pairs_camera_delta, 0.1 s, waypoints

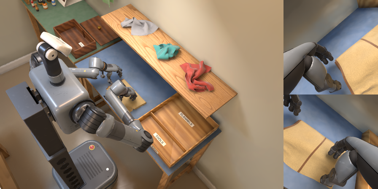R -108 26 1609, -23 61 76, 76 -38 53, 59, tips 17 9 124, 27 85 125, 6 85 125, -16 85 121. L -188 -121 1719, 4 57 82, -85 45 -27, 60, tips 17 -8 124, 27 -84 125, 6 -85 125, -16 -85 121. Base. Camera 2259, 5 -57 -82

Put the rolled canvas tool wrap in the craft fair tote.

R: position x=+27 y=+9 z=+3 rotation rx=+3.8 ry=+5.1 rz=-2.5 grip=+1 thumb thumb_x=+0 thumb_y=-1 thumb_z=+0 index index_x=+0 index_y=+0 index_z=+0 middle middle_x=+0 middle_y=+0 middle_z=+0 ring ring_x=+0 ring_y=+1 ring_z=+0 | L: position x=+5 y=+16 z=-5 rotation rx=-0.2 ry=-1.3 rz=-2.6 grip=-1 thumb thumb_x=+0 thumb_y=+0 thumb_z=+0 index index_x=+0 index_y=+0 index_z=+0 middle middle_x=+0 middle_y=+0 middle_z=+0 ring ring_x=+0 ring_y=+0 ring_z=+0 | base forward=+0 left=+0 turn_left=+0.0
